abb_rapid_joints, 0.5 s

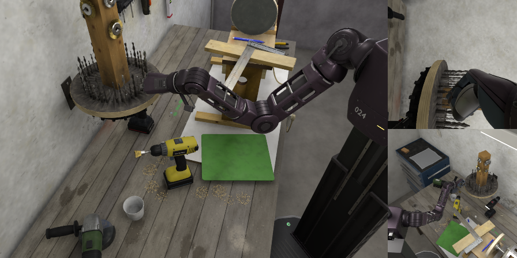R joints 31 14 21 98 -26 -68 -30, 540 -482 1244, 2 -76 -65, 95 -19 25, 0, tips 18 37 68, 14 40 105, 5 36 63, -8 34 56, -19 32 50. Torso joints 921. Camera 784 274 1875, -33 -61 -72, -88 48 0
MoveAbsJ [31.4,13.7,21.3,98.2,-26.2,-67.8,-30.3], vmax, fine, tool0;
g_MoveTo 0.0;
Set_thumb [18.0,37.2,67.7];
Set_index [14.4,40.4,104.7];
Set_middle [5.5,36.4,62.8];
Set_ring [-8.4,33.5,55.5];
Set_little [-19.0,32.5,50.3];
Set_torso [920.9];

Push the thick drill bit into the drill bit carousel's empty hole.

MoveAbsJ [29.4,14.4,22.5,91.4,-26.3,-60.1,-26.9], vmax, fine, tool0;
Set_thumb [18.6,36.9,67.6];
Set_index [14.4,40.9,104.9];
Set_middle [5.5,36.5,63.3];
Set_ring [-8.4,33.6,55.7];
Set_little [-18.4,32.8,50.7];
